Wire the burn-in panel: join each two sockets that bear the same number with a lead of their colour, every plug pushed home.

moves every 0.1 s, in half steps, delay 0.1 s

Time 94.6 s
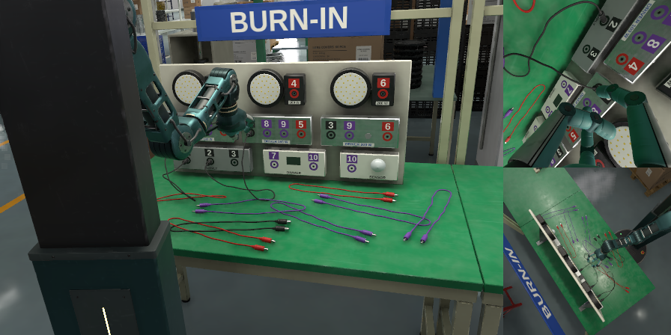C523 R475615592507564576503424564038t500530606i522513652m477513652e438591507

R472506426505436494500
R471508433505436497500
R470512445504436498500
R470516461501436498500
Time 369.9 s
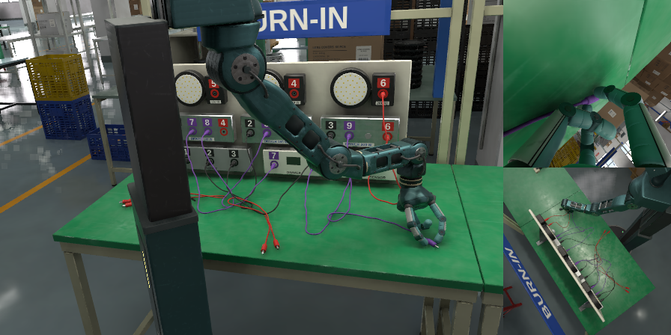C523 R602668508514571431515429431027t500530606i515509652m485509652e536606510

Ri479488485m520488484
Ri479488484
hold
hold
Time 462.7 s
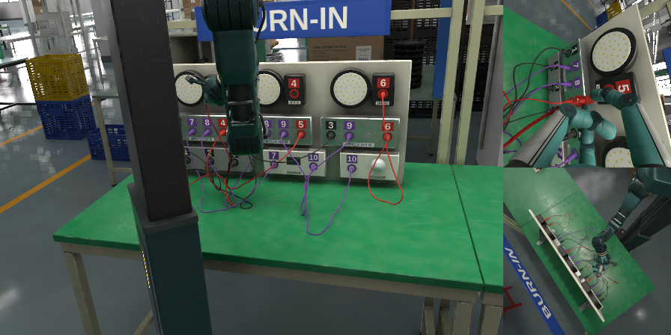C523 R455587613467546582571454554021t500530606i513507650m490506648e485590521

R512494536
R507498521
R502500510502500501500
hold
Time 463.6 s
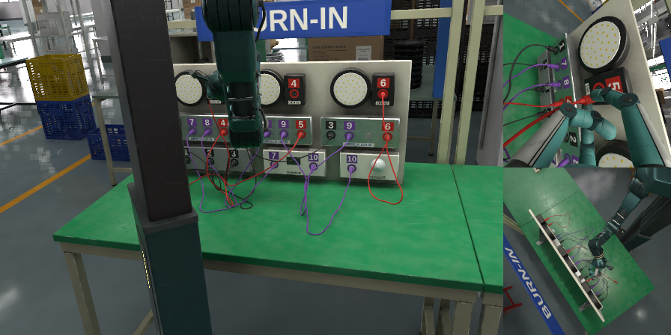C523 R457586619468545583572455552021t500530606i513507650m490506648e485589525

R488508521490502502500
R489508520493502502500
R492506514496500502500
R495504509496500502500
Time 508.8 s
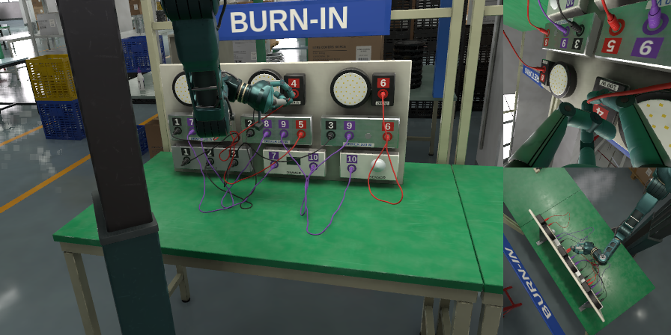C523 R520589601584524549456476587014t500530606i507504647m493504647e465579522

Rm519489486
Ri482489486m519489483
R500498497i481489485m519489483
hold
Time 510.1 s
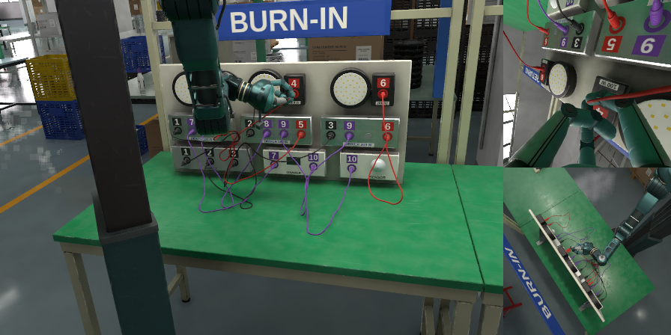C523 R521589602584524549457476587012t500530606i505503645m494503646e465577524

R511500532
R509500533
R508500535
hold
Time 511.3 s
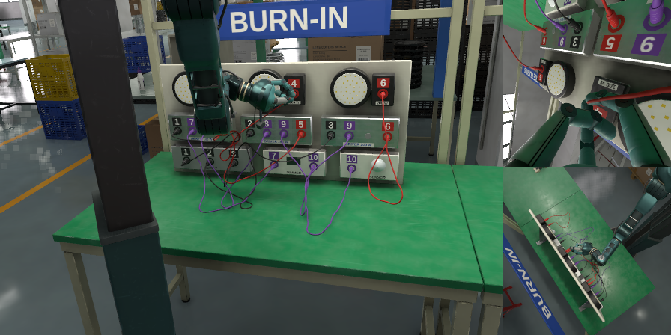C523 R521589602584524549456476587012t500530606i506503645m494503645e465578523

hold
hold
Ri516510507m484509507
hold
Ri520512507
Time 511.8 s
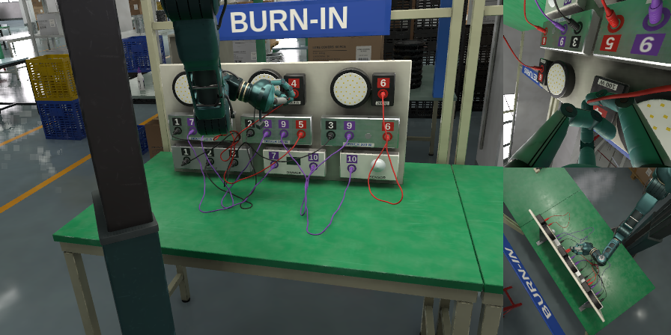C523 R521589602584524549456476587013t500530606i506504646m494504646e465578523

Ri510506503
Ri503502501
R502500501i499499500
hold
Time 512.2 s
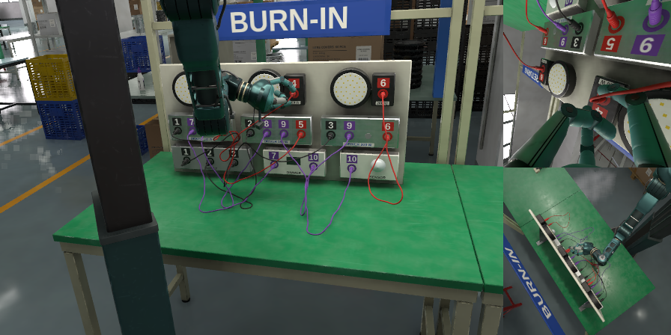C523 R521589601584524549456476587038t500530606i524514653m479512652e465578523

hold
hold
R489492501
R476484501500498500500
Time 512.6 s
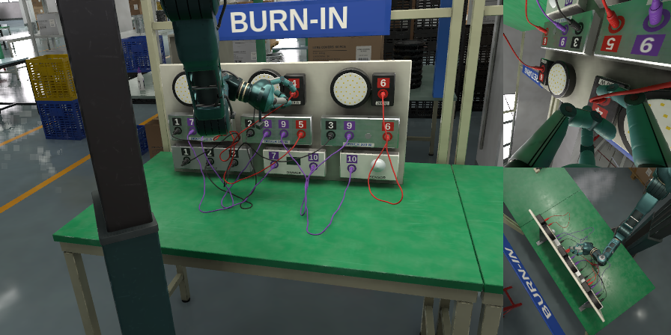C523 R521589602584524549456476587038t500530606i523513653m479512653e465578523

R459470493502494501500
R446462477503486503500
R445462453505476504500
R454468432507470503500
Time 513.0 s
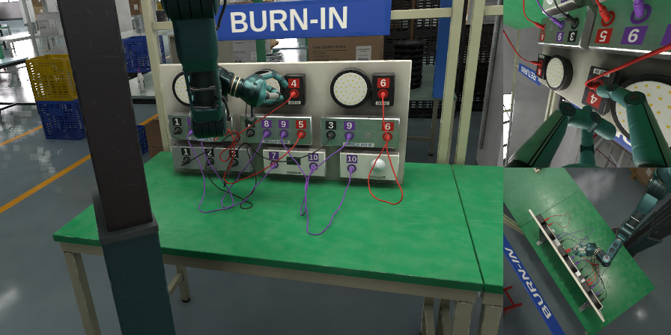C523 R511582599580524555450474583038t500530606i523513653m479512653e462582515

R464468423510474503500
R469466424513478503500
R472464429513486503500
R475464429513492503500
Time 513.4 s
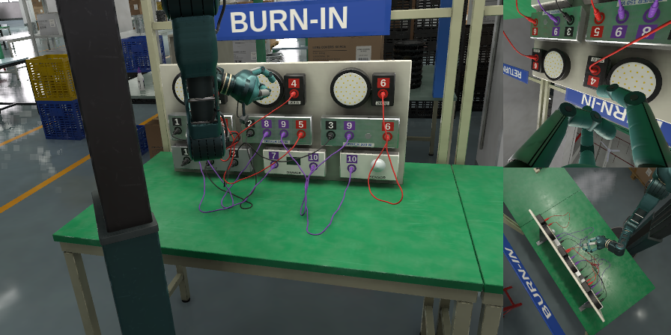C523 R503575583567522571437467570037t500530606i523513653m479512653e462588496

R478466434513496500500
R479468440513498500500
R484474449510498500500
R490480461507498501500
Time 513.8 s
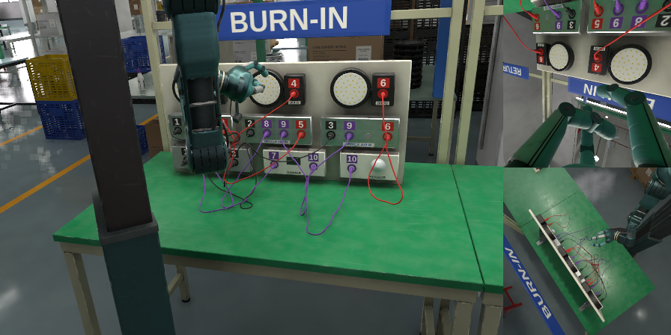C523 R498568570564516575435460565038t500530606i523513653m479512653e464589485

R494486475504500501500
R496492486
R498496496503500500500
hold
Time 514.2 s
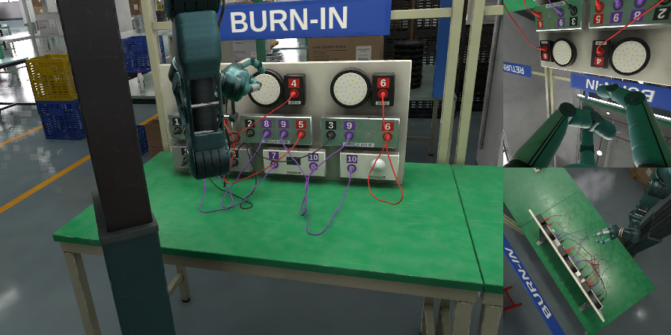C523 R497565565564515576435458563037t500530606i523513653m479512653e465589482

R500500500500500500500
hold
hold
hold
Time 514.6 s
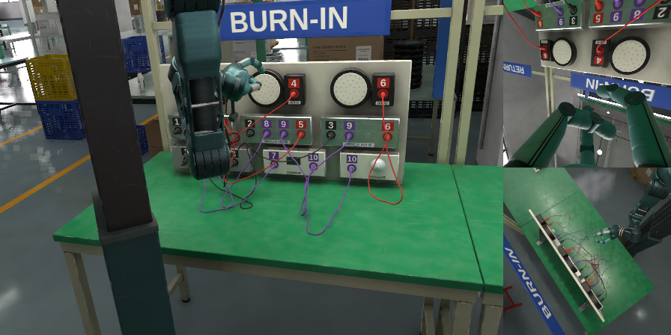C523 R497565565564514576435458563037t500530606i523513653m479512653e465589482

hold
hold
hold
hold
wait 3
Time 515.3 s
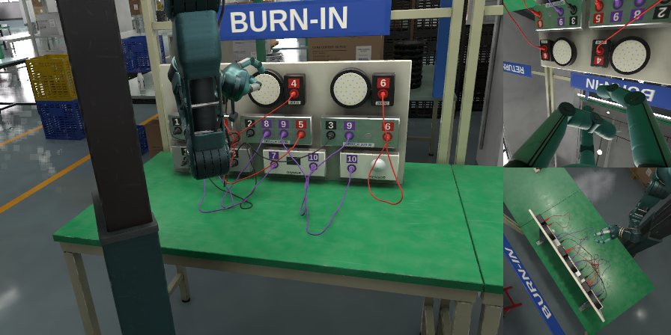C523 R497565565564514576435458563037t500530606i523513653m479512653e465589482

hold
hold
hold
hold
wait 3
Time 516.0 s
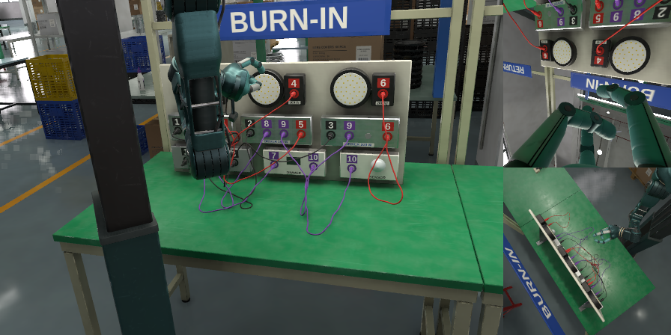C523 R497565565564514576435458563037t500530606i523513653m479512653e465589482

done
